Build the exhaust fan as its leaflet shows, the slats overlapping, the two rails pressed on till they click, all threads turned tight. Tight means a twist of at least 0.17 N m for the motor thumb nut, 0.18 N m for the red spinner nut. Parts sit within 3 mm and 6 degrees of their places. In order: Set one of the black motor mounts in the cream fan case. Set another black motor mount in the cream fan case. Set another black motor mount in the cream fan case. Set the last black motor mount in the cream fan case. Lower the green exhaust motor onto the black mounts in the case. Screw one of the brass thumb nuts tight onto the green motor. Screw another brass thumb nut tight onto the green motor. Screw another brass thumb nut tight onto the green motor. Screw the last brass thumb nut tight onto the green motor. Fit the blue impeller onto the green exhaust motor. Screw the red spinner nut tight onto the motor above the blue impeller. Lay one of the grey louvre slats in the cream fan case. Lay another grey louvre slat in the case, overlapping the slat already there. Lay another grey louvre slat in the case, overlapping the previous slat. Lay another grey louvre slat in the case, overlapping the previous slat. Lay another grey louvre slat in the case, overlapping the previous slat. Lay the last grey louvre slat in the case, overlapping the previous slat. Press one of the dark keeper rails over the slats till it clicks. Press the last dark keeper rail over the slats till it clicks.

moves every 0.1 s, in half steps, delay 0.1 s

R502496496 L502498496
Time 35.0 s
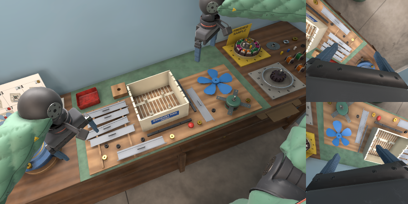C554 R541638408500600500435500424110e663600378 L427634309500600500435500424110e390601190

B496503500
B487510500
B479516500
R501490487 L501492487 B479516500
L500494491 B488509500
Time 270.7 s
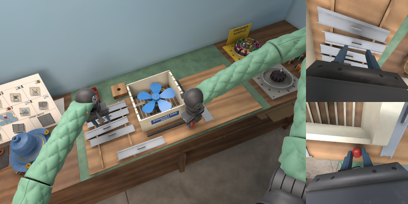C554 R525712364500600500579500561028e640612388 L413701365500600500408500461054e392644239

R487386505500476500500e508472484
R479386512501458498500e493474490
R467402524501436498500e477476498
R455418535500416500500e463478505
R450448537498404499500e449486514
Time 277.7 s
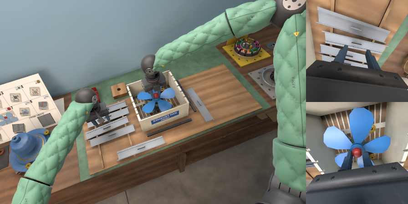C554 R482693398500600500595500531028e593577377 L413701365500600500408500461054e392643239

R502494496501596498500e477502503
R502494496500596500500e483510508
R502494496500596500500e485514513
R500494496500594500500e480508506
R500494496500596500500e481508507
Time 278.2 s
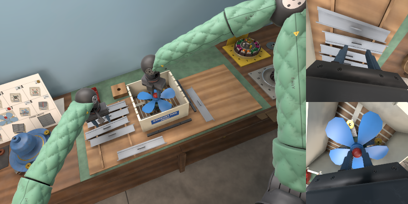C554 R482693398500600500584500445028e591574374 L413701365500600500408500461054e392643240

R500494496500596500500e472498498
R500494496500582500500e466490489
R500494496500548500500
R500494496500514500500
hold
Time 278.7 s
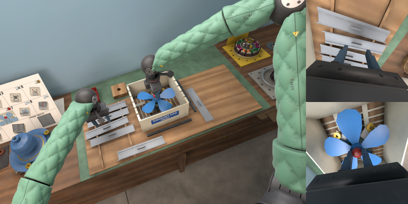C554 R482693398500600500533500405028e588571371 L413701365500600500408500461054e392643239

R500494496500500500500
hold
R500494496500494500510e489520519
R500496496500480500509e505540537
R500496496500460500500e517558550
R500496496500426500500
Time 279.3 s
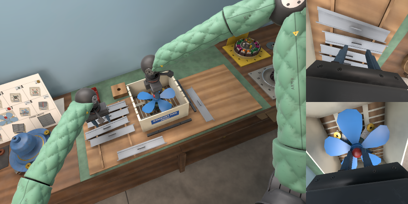C554 R482693398500600500538500407029e590573373 L413701365500600500408500461054e392643240

R501498498500400500500e518566552
R501498498500390500500
R501498498500388500500
R500496496500388500500e507558538
R500496496500390500500
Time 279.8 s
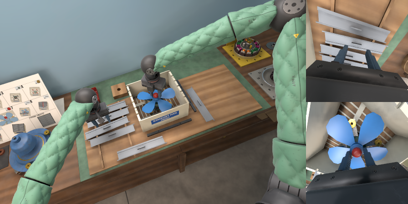C554 R482693398500600500596500470037e598586384 L413701365500600500408500461054e392643239

R501498498500390500500e501552531
R501496498500390500500
R501496498500388500500e497546525
R501496498500388500500
R500496496500392500500
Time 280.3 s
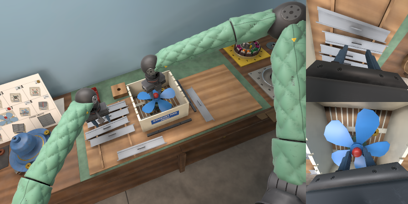C554 R482693398500600500575500567037e603598391 L413701365500600500408500461054e392643239

R500496496500396500500
R502498496500394500500
R501496498500392500500
R501498498500388500500
R499496497500386500500e490534517
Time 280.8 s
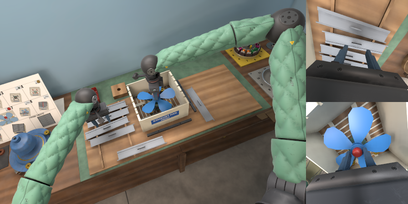C554 R482693397500600500485500599037e605605394 L413701365500600500408500461054e392643239

R499498497500388500500
R501498498500390500500e491534516
R502496496500388500500
R502496496500388500500e490530513
R499496497500390500500
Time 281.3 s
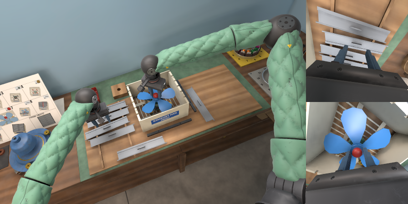C554 R482693398500600500406500535037e607612397 L413701365500600500408500461054e392643239

R499496497500390500500e488528512
R501496498500388500500
R502498496501388498500e489524510
R500496496500388500500
R499498497500398500500e487524509
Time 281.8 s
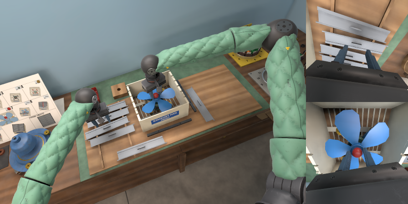C554 R482693398500600500423500437037e608618399 L413701365500600500408500461054e392643239

R501496498500436500500
R501496498500476500500
hold
hold
R500496496500518500463e482484496
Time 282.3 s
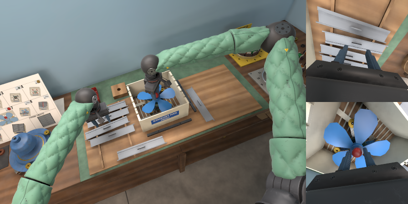C554 R482693398500600500462500407037e608620400 L413701365500600500408500461054e392643239

R502498496500538500500e480468491
R501496498503568499500
R501496498500594500500
R499494497500608500500e480482495
R501494498503610499500
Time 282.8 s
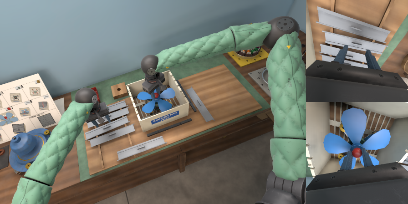C554 R482693398500600500423500436029e607613397 L413701365500600500408500461054e392643239

R501494498502610501500e481480493
R501494498500612500500
R501494498500614500500e477478492
R502494496502612501500
R502494496501610498500e476476491
